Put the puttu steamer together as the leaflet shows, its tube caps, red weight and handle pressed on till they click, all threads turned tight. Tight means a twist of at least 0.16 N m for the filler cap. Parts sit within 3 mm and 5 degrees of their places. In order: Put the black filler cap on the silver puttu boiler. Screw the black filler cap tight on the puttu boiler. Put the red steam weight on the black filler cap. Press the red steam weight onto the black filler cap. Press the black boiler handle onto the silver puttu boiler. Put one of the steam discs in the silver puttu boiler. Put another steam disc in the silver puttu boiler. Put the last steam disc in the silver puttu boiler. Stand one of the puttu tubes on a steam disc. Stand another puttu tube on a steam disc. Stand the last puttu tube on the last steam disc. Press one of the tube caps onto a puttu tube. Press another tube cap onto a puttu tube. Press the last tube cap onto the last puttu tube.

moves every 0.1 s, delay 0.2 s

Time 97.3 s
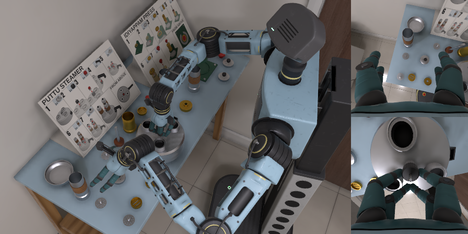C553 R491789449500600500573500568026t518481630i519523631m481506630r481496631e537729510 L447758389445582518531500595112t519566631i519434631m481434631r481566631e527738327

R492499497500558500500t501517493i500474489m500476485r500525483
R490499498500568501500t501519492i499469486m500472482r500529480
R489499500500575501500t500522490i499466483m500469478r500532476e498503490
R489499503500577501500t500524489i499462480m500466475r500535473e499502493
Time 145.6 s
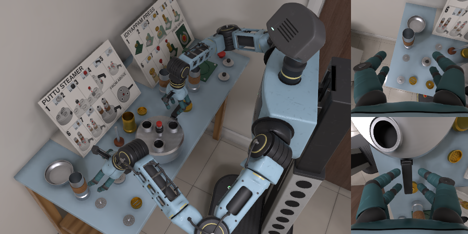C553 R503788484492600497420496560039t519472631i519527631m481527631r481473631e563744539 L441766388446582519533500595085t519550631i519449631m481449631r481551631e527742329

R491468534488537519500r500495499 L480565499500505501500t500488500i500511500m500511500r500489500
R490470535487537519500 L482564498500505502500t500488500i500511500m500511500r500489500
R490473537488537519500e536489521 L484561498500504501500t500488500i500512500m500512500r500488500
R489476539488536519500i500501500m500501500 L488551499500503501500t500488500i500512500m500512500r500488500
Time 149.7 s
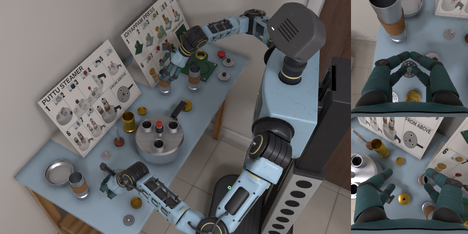C553 R493770512444583499499500600065t519459631i519541631m481541631r481459631e588738553 L445796398446580525544501590000t519507630i519494630m481488632r481512632e531752333

L539464551500503500500e487505517
L537465553500503500500
L535467555500504500500
L533468557
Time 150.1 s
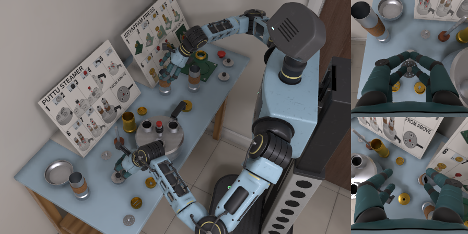C553 R493770512444583499499500600065t519459631i519541631m481541631r481459631e588738553 L457785413447581527546501589000t519507630i519494630m481488632r481512632e528753336

L531470559500503499500
L528471560501503500500
L525474562501503500500e475504555
L521478564500503500500e477500559
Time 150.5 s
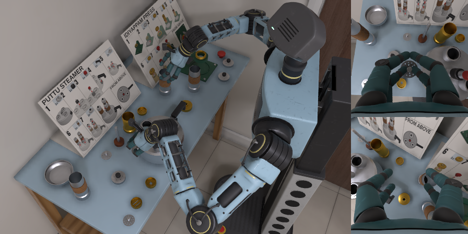C553 R493770512444583499499500600065t519459631i519541631m481541631r481459631e588738553 L467776430449581528549501587000t519507630i519494630m481488632r481512632e522757350

L513484566500503500500e479497562
L505493565e484496560
L499513552e494500544
L496531535
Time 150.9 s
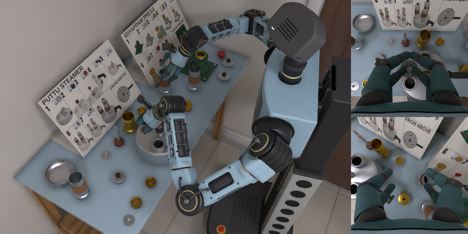C553 R493770512444583499499500600065t519459631i519541631m481541631r481459631e588738553 L473770450449581530551501586000t519507630i519494630m481488632r481512632e515757368

L497539517
L499536506
L500524500
hold
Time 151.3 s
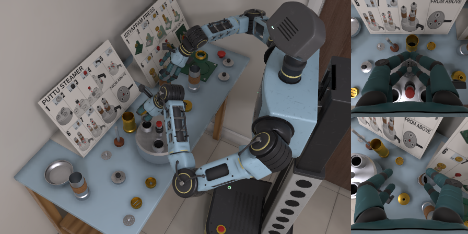C553 R493770512444583499499500600065t519459631i519541631m481541631r481459631e588738553 L472777462450581530552501585000t519507630i519494630m481488632r481512632e516759375

hold
hold
hold
hold
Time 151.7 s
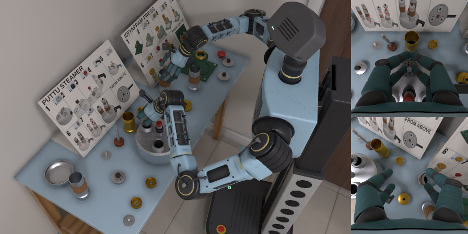C553 R493770512444583499499500600065t519459631i519541631m481541631r481459631e588738553 L472782462450581530552501585000t519507630i519494630m481488632r481512632e517760374

hold
hold
hold
L500500498
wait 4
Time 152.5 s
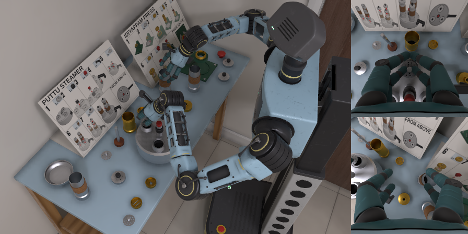C553 R493770512444583499499500600065t519459631i519541631m481541631r481459631e588738553 L472782462450581531552500585000t519507630i519494630m481488632r481512632e518760374

L501505500
L501510500
L501513500
L500512500
L500508500
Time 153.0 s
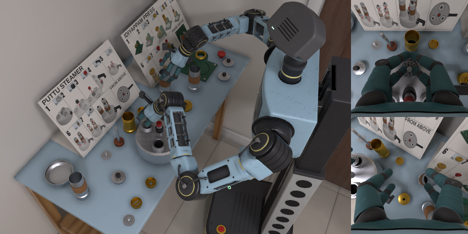C553 R493770512444583499499500600065t519459631i519541631m481541631r481459631e588738553 L472785462450581530552501585000t519507630i519494630m481488632r481512632e518761374

hold
L501502499
hold
hold
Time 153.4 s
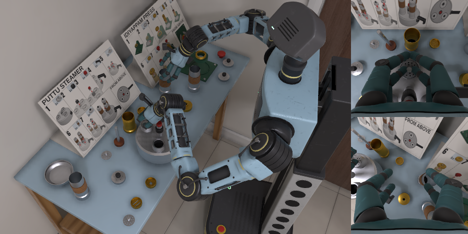C553 R493770512444583499499500600065t519459631i519541631m481541631r481459631e588738553 L472787462450581531552500585000t519507630i519494630m481488632r481512632e519761374

Lt500500499i500502499m500507498r500494497
Lt500505500i500496500m500501498r500499498
L501500499t500510501i500489501m500495499r500505499
Lt500510501i500487501m500493499r500507499
Lm500493500r500507500
Lm500496500
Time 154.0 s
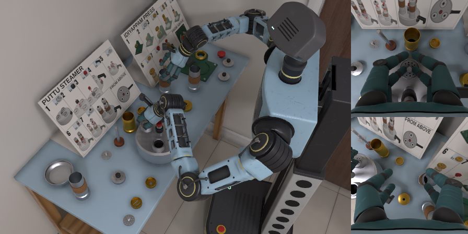C553 R493770512444583499499500600065t519459631i519541631m481541631r481459631e588738553 L472787462450581530552500585013t519516631i519486631m481485631r481515631e519762374

Lr500502500
Lt500501500
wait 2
L499489497
L496480492
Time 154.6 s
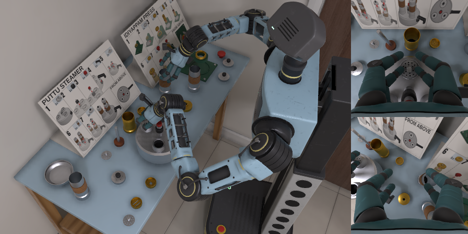C553 R493770512444583499499500600065t519459631i519541631m481541631r481459631e588738553 L472787462450581530552500585022t519519631i519481631m481481631r481519631e519762374

L487473478e491489486
L480473462500499500500t500502500i500498500m500498500r500502500e492487473
L475481446500498500500e497488459
L475490435500497500500t500502500r500502500e505491450
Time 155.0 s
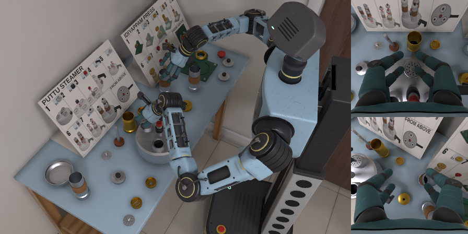C553 R493770512444583499499501600065t519459631i519541631m481541631r481459631e588738553 L469781457450581531552500585023t519520631i519480631m481480631r481520631e517759370

L478500429500497501500e512492444
L481507426500497501500e518492442
L484512426500497501500e523490442
L486516426500496500500e526487443
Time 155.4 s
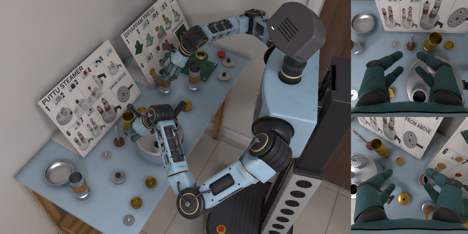C553 R493770512444583499499501600065t519459631i519541631m481541631r481459631e588738553 L461779437448580529550500587027t519521631i519479631m481479631r481521631e519756354

L488519426500496500500
L490522426500496500500
L492524426500496501500
L494525427
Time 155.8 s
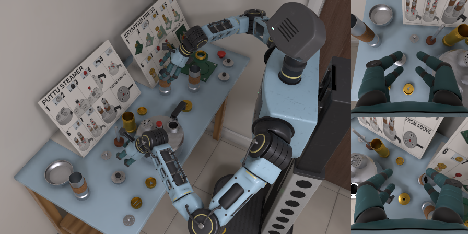C553 R493770512444583499499500600065t519459631i519541631m481541631r481459631e588738553 L456785414447580528546500589027t519522631i519479631m481479631r481521631e528752336

L497526428500497501500
L499527429499497500500
L502528431500497500500e523462469
L505528436500497500500e518461475
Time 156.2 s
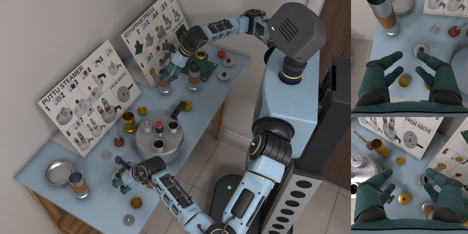C553 R493770512444583499499500600065t519459631i519541631m481541631r481459631e588738553 L454793392446580526543500590027t519522631i519479631m481479631r481521631e537743322

L508525446e515466481
L509519459e510475488
L508512475499499500500e506484493
L505506487
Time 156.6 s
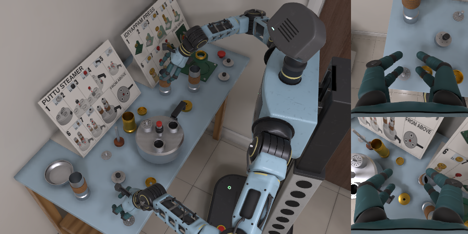C553 R493770512444583499499500600065t519459631i519541631m481541631r481459631e588738553 L456802374445580525541499591027t519522631i519479631m481479631r481521631e543732315

hold
hold
hold
hold
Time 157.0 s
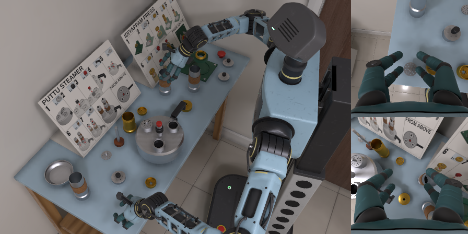C553 R493770512444583499499500600065t519459631i519541631m481541631r481459631e588738553 L457803371445580524541500591027t519522631i519479631m481479631r481521631e543730314

hold
L501499501
L502499502
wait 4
L501507501
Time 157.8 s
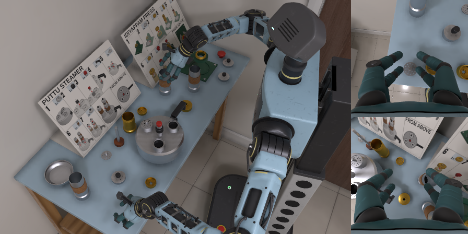C553 R493770512444583499499500600065t519459631i519541631m481541631r481459631e588738553 L457803371445580524541500591027t519522631i519479631m481479631r481521631e543730314

L501514501
L501520501
L501521500500500501500t500495500i500506500m500505500r500495500
L502519501
L502516500t500495500r500495500
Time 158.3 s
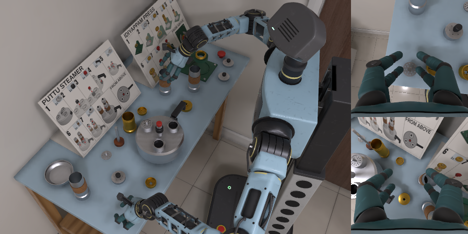C553 R493770512444583499499500600065t519459631i519541631m481541631r481459631e588738553 L457807371445580524541500591027t519521631i519479631m481479631r481521631e543734316

L502510501t500495500i500506500m500505500r500495500
L501505500t500495500i500506500m500505500r500495500
Lt500495500i500506500m500505500r500495500
Lt500495500i500506500m500505500r500495500
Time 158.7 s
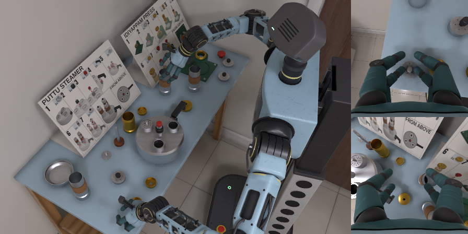C553 R493770512444583499499500600065t519459631i519541631m481541631r481459631e588738553 L457812371445580525541500591013t519515631i519486631m481485631r481515631e544737316

Lt500495500i500506500m500505500r500499500
Lt500495500i500506500m500499500
Lt500495500m500499500
Lt500497498i500505497m500507497r500493497
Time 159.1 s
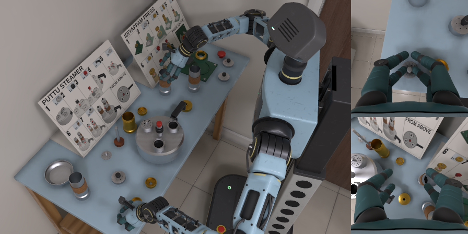C553 R493770512444583499499500600065t519459631i519541631m481541631r481459631e588738553 L457813371445580524541500591000t519509631i519493631m481488632r481513632e544737316

Li500505497r500492497
Lr500493498
Li500504498r500494498
hold
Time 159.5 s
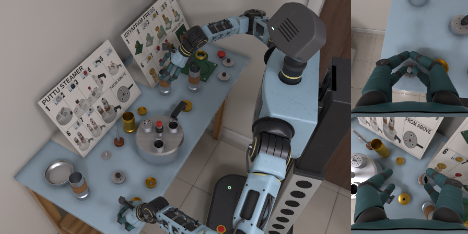C553 R493770512444583499499500600065t519459631i519541631m481541631r481459631e588738553 L457813371445580524541500591000t519507630i519494631m481488631r481512631e544737317

hold
L501492501
L502483503500501500500
L505469510500505500500
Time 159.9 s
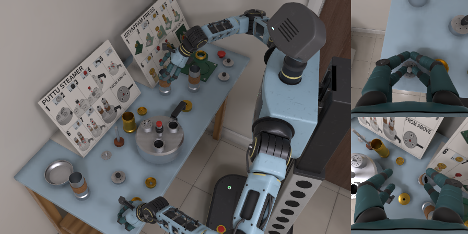C553 R493770512444583499499500600065t519459631i519541631m481541631r481459631e588738553 L457813371445580524541500591000t519507630i519495631m481488631r481512631e544737316

L508459517500510500500
L512453528500515500500
L516451537500519500500m500506498
L519454545500522500500t500499499i500503498
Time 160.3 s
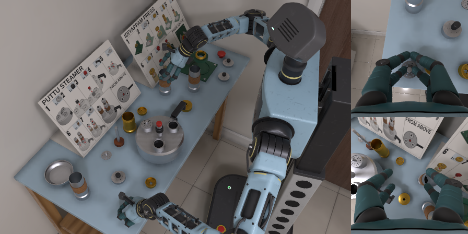C553 R493770512444583499499500600065t519459631i519541631m481541631r481459631e588738553 L458804374446580527546500589000t519507630i519495631m481488631r481512631e543730315

L522457550500524500500
L523463553501525500500
L524468555501526500500
L524473556501526499500t500498500
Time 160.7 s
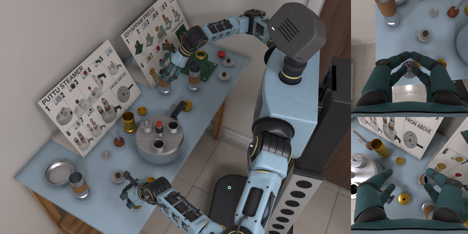C553 R493770512444583499499500600065t519459631i519541631m481541631r481459631e588738553 L464790388453580538564501577000t519508630i519495630m481488631r481512631e542728315

L524476558500526499500
L525480559500525500500
L526483562500525500500
L527487563501524500500t500498499
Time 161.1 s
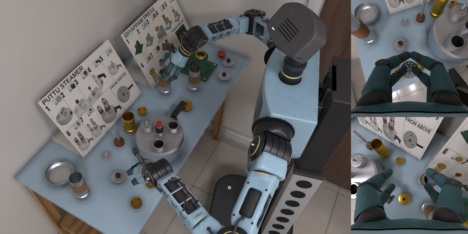C553 R493770512444583499499500600065t519459631i519541631m481541631r481459631e588738553 L471782405466580549583500556000t519508630i519495630m481488631r481512631e537736319

L527491564501523500500
L526497562501521500500
L524503558500519500500i500504499
L520509545500513500500
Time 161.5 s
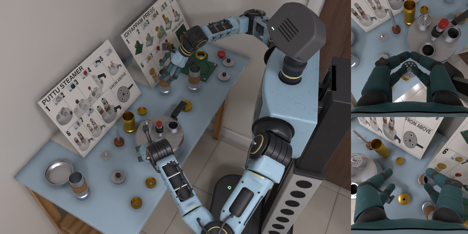C553 R493770512444583499499500600065t519459631i519541631m481541631r481459631e588738553 L480778425480580557594500534000t519507630i519494630m481488631r481512631e529747331

L514513532500508500500
L509510517
L505506508
hold
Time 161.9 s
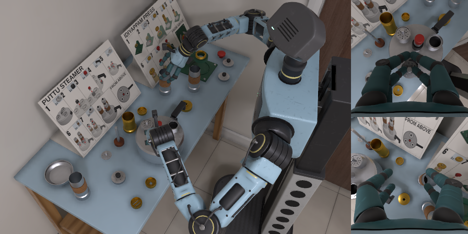C553 R493770512444583499499500600065t519459631i519541631m481541631r481459631e588738553 L486781439488580559598500520000t519508630i519495631m481488631r481512631e525753340

hold
hold
L501506500
L501511500
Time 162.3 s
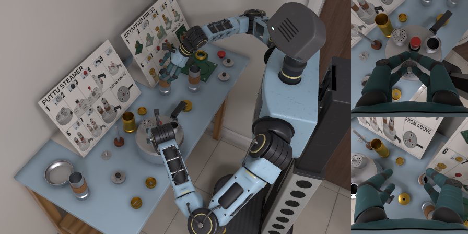C553 R493770512444583499499500600065t519459631i519541631m481541631r481459631e588738553 L486782440488580559598500520000t519508630i519495631m481488631r481512631e525753340

L501514499
L501514499
hold
hold
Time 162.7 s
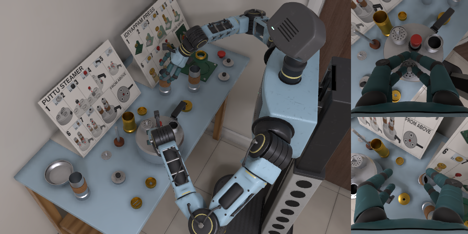C553 R493770512444583499499500600065t519459631i519541631m481541631r481459631e588738553 L486785440488580559598500520000t519508630i519495631m481488631r481512631e526754340

L501502500
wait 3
Lt500501500i500499499m500503498r500497499
Lt500508500i500491500m500497499r500503499
Lt500511501i500487501m500494500r500507500
Li500488501m500493500r500507500
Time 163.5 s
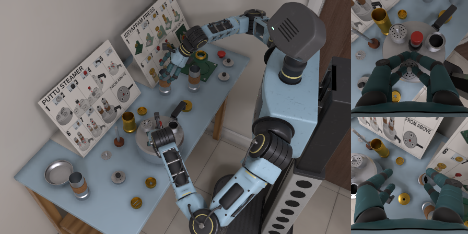C553 R493770512444583499499500600065t519459631i519541631m481541631r481459631e588738553 L486787440488580559598500520000t519509630i519494630m481488631r481512631e527755340

hold
Lm500497500
Lm500499500
hold
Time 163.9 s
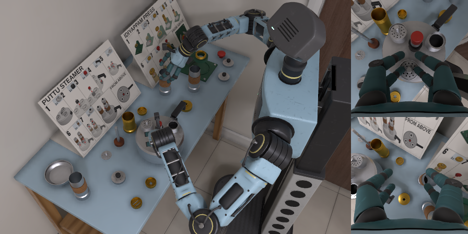C553 R493770512444583499499500600065t519459631i519541631m481541631r481459631e588738553 L486787440488580559598500520022t519519631i519481631m481481631r481519631e527755340

hold
L499489499
L495479499500498500500e492492501
L482468500500494501500
L467464500501489501500t500503500i500498500m500498500r500502500
L451470501501484501500
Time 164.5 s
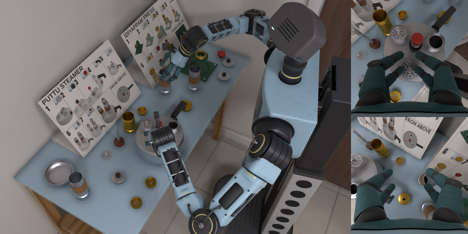C553 R493770512444583499499500600065t519459631i519541631m481541631r481459631e588738553 L485784440488580559598500521022t519519631i519481631m481481631r481519631e525753340

L440480501501481500500i500498500
L433493501501478501500
L431504501501476501500
L432516500501475502500
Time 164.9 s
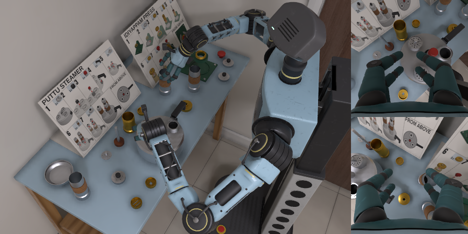C553 R493770512444583499499500600065t519459631i519541631m481541631r481459631e588738553 L470775441478580556593500536027t519522631i519479631m481479631r481521631e519751347

L434525500501475502500
L438535500501475502500
L443543501501476502500
L451550500501478502500e495507534
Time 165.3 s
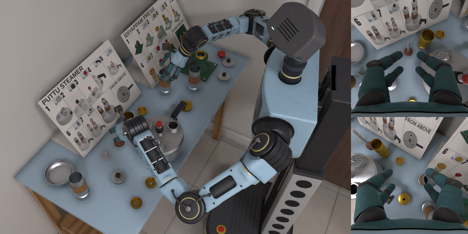C553 R493770512444583499499500600065t519459631i519541631m481541631r481459631e588738553 L448780441464579550581500558027t519522631i519479631m481479631r481521631e515753357

L460552500501480502500
L472548500500485502500
L482539500500490502500
L491526499
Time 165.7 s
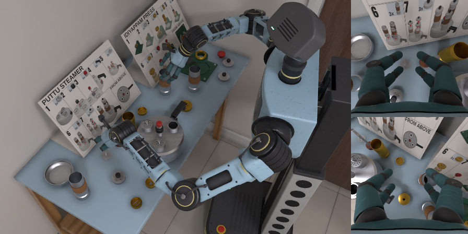C553 R493770512444583499499500600065t519459631i519541631m481541631r481459631e588738553 L432794442454578542566499575027t519522631i519479631m481479631r481521631e514755367

hold
hold
hold
hold
